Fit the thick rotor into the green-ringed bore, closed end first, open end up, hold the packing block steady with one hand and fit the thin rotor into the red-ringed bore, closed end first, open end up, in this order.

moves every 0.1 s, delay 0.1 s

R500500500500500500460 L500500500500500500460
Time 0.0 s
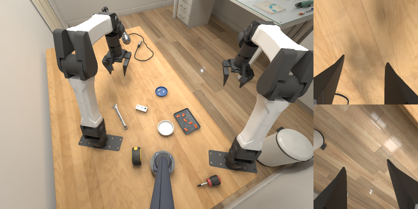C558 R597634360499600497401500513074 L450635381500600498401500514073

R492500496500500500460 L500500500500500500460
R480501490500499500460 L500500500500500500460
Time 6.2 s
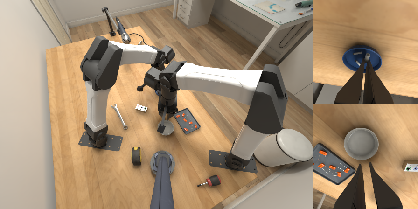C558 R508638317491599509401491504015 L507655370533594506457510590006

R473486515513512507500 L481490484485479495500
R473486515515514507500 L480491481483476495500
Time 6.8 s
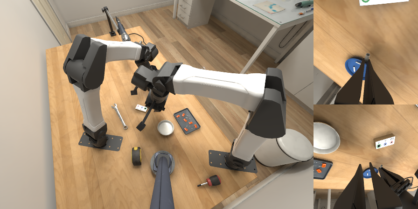C558 R493631325485590542407472526015 L495650360544590491424542550006

R476484513516514509500 L484485488481475494500
R476486514516514509500 L484483489480475494500
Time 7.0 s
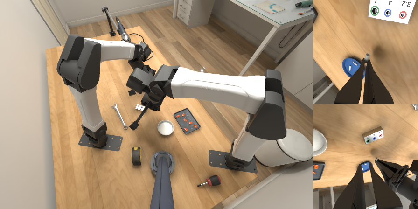C558 R487627328484582555414461532015 L491647357550585487418552525006

R477491514515514508500 L484481489480475494500
R479495513514513506500 L485479489480475493500
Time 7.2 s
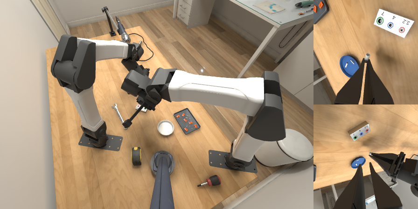C558 R484625330486577563418456535015 L489644356555582485418556509006

R482496512513511506500 L486478490480475493500
R485497511511509505500 L486478491481476493500
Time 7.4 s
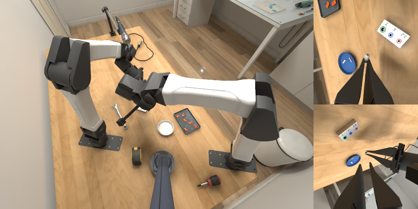C558 R481625332489570570422449538015 L486640354561577484421560486006

R488499511508507504500 L486480490483479493500
R491502511505505503500 L486483489486482494500
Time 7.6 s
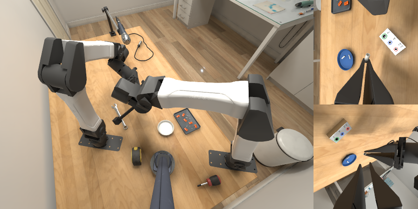C558 R479624334490566575426445539015 L483636352567573484427560468006

R495504510 L488487490489487495500
R496504506 L492491493493492497500
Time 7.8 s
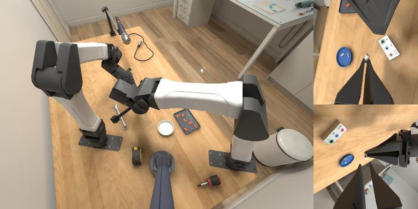C558 R478625336491564576427444539015 L480633350571569486433560456006

hold
L499498498
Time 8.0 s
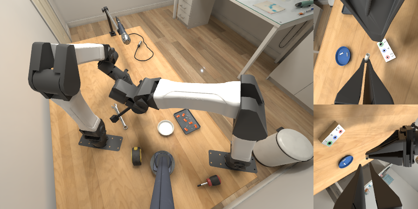C558 R477625337491564576427443539015 L479633350572568486434559453006

hold
hold
R500503506500501499500
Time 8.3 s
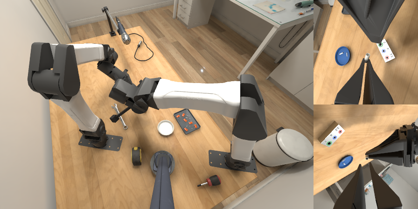C558 R477625337491564576428443539015 L479633349572568486434559453006

R501505511
R501506513499501499500
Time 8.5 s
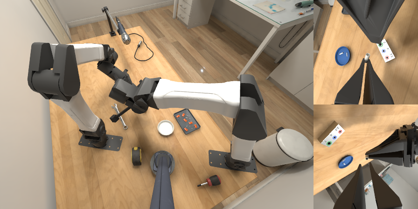C558 R477626338492564576427444539015 L479633349572568486434559453006

R500506512499501499500
R499507512499502499500
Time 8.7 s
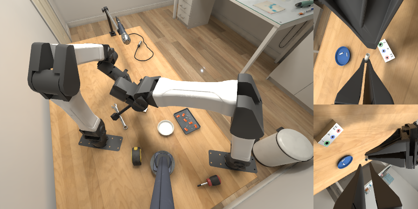C558 R478627341493565576427444540015 L479633349572568486434559453006

R499508511499501499500
R499508510499501499500
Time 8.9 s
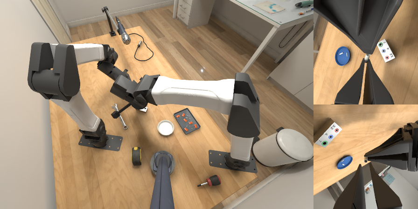C558 R478629343494565576427445541015 L479633349572568486434559453006

R499506508499501499500
R499504505
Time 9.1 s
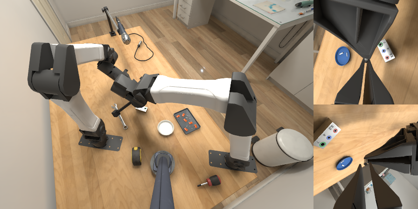C558 R478630345495565575427446542015 L479633349572568486434559453006

hold
hold
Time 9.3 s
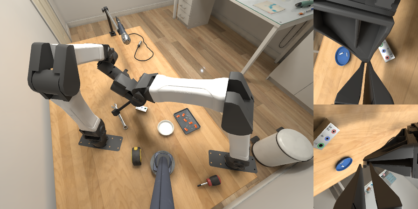C558 R478630345495565575427446542015 L479633349572568486434559453006

R500502500499500500485
hold
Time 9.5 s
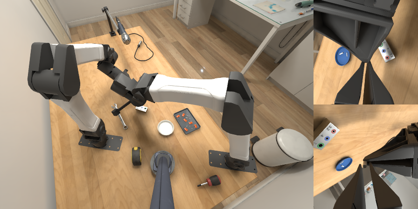C558 R478630345495566575427446543006 L479633349572568486434559453006

R500502501
hold
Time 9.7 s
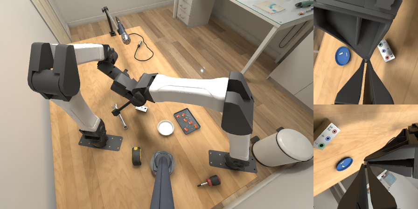C558 R478630345495566575427446543006 L479633349572568486434559453006

L500498500500499499510
hold
hold
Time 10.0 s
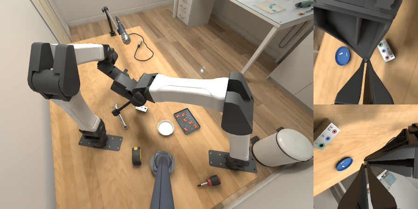C558 R478630345495566575427446543006 L479633349572568486435559453016

L500499499
R500501501499500500500 L499498500
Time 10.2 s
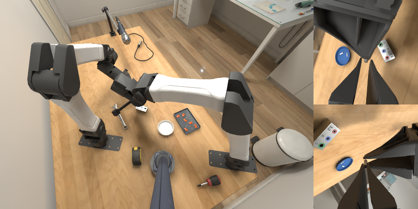C558 R478630345495566575427446543006 L479633349572568486435559453016

R501499497496500500500 L490496501500500502500
R502499492491500500500 L481493503501500505500
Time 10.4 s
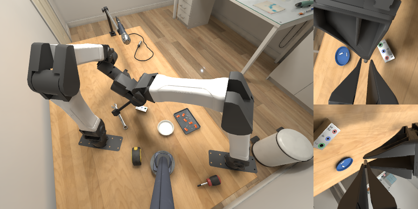C558 R478630345495566575427446543006 L479632349572568486435559452016

R503500491486501500500 L474495501503500510500
R505504492483501500500 L471499496504500514500
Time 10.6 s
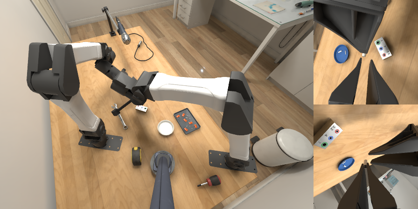C558 R478629343495572570427449546006 L474631350569571486432556453016

R506508494482501500500 L471503491504501517500
R507511495482501500500 L472505490505501517500
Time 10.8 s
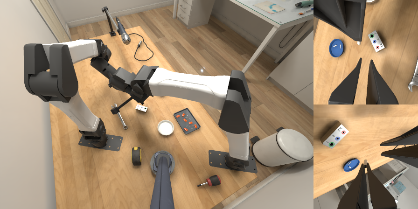C558 R479630342495581558428457554006 L467632348558581488425548455016

R507513496481501501500 L473507489505501518500
R507514496481501501500 L474508487504500518500
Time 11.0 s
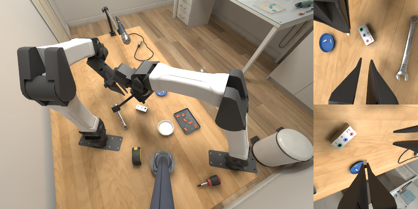C558 R481633341495588547428464559006 L462633346548587491419540457016

R507515496481501500500 L475510485504500518500
R507516497481500500500 L475510484504500518500
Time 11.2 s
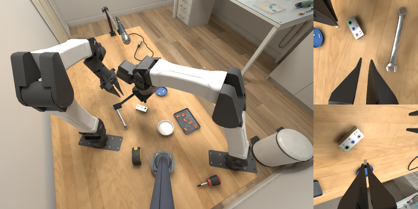C558 R482636340495593535429472564006 L457635343536593494415531458016

R507517498482500500500 L474511483504500517500
R508518498482501500500 L472512483504500517500
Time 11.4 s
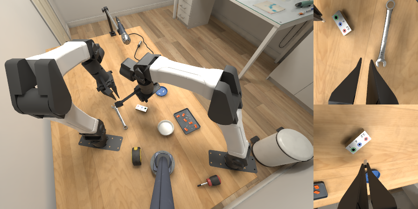C558 R483638339494596526428478566006 L453636341527596496412523459016

R507520499482501500500 L475511484503501515500
R506522499483501500500 L477508487503501513500
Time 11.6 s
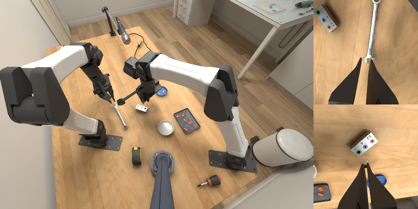C558 R484642339494599514429486569006 L448639337516599498410514460016

R503520500489500500500 L481505490502500509500
R502516500495500500500 L486503493502500506500
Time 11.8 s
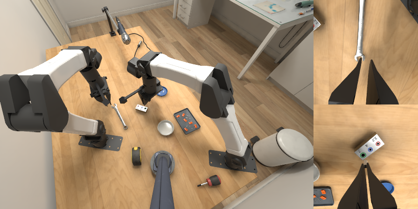C558 R485646339494600504429493570006 L444640335508600500409507460016

L492502496
R501505500
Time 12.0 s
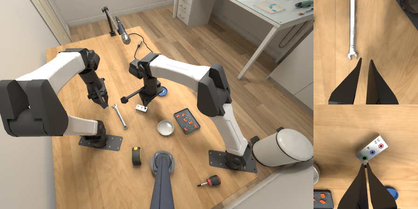C558 R485649339494600502429494570006 L441641334504600501408505460016

hold
hold
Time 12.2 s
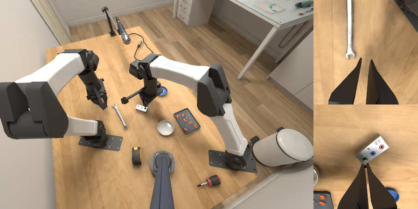C558 R485649339494600502429494570006 L441641334505600501408505460016

R501504500
R501506499498500500500
R502507499
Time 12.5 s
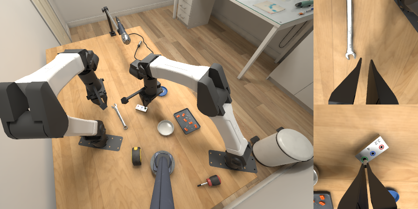C558 R485649339494600501429495570006 L441641334505600501408505460016

R501507500
R501508500
